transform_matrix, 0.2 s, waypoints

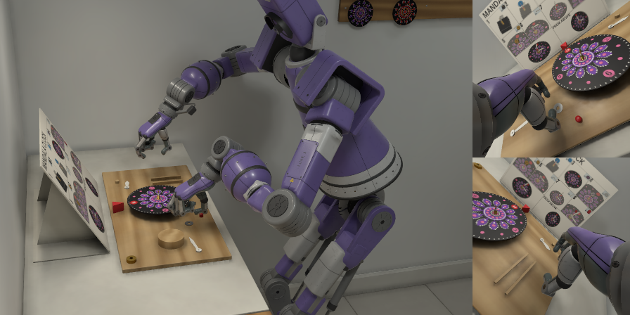R 449 -277 87, 0 0 -100, 97 26 0, 34, tips 15 13 111, 15 81 112, 6 44 74, -10 40 66. L 403 43 36, 0 0 -100, -100 0 0, 17, tips 17 -24 106, 17 -69 107, 6 -43 73, -10 -40 65. Base. Camera 727 1611 921, -26 -88 -40, -96 27 3
right matrix: -0.261 0.965 -0.002 0.449 0.965 0.261 -0.003 -0.277 -0.003 -0.003 -1.000 0.087; gripper: 0.034; thumb: 0.015 0.013 0.111; index: 0.015 0.081 0.112; middle: 0.006 0.044 0.074; ring: -0.010 0.040 0.066
left matrix: 0.001 -1.000 0.002 0.403 -1.000 -0.001 -0.003 0.043 0.003 -0.001 -1.000 0.036; gripper: 0.017; thumb: 0.017 -0.024 0.106; index: 0.017 -0.069 0.107; middle: 0.006 -0.043 0.073; ring: -0.010 -0.040 0.065
base: 0.000 0.000 0.000

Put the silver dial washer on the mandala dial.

right matrix: -0.258 0.966 -0.002 0.449 0.966 0.258 -0.003 -0.277 -0.002 -0.002 -1.000 0.087; gripper: 0.035; index: 0.015 0.080 0.112
left matrix: 0.001 -1.000 -0.002 0.403 -1.000 -0.001 0.000 0.043 0.000 0.002 -1.000 0.036; gripper: 0.018; thumb: 0.017 -0.023 0.106; middle: 0.006 -0.043 0.075
